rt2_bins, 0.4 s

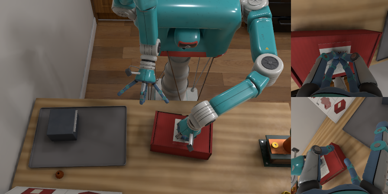R 417 -182 994, 78 -12 -61, -61 8 -79, 39, tips 0 -27 123, 96 0 108, 0 26 123, -96 0 108. L 524 -20 913, -5 -23 -97, 61 -78 15, 6, tips 0 10 123, 10 0 123, 0 -10 123, -10 0 123. Base. Camera 944 -151 1899, -51 -2 -86, -3 100 0

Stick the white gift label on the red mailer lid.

0 128 128 128 128 128 128 175 128 128 128 128 128 128 128 128 128 128 128 128 114 131 137 128 128 128 220 128 128 128 128 128 128 128 134 126 128 128 128 128 128 128
